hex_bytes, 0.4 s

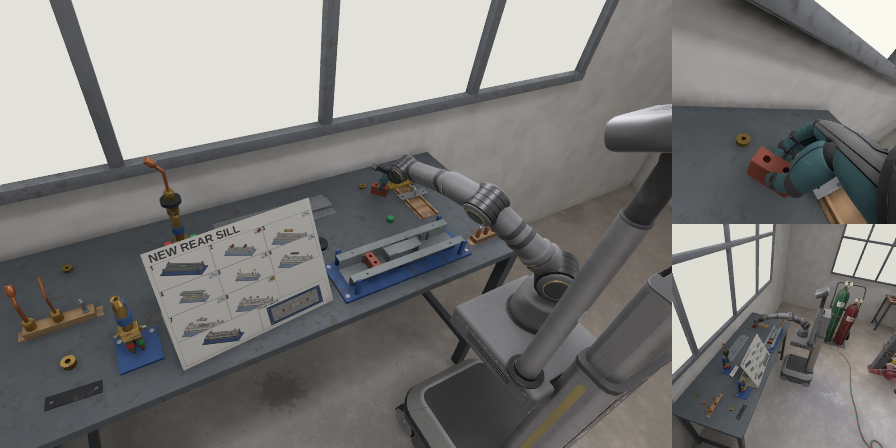R 217 893 1189, -35 93 13, 35 0 94, 19, tips 13 22 104, 20 54 106, 5 54 105. Base. Camera 960, 4 67 74, 100 -7 0

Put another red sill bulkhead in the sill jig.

6CE6CD6449477FE4C5F23800800800800800800800800800800800800
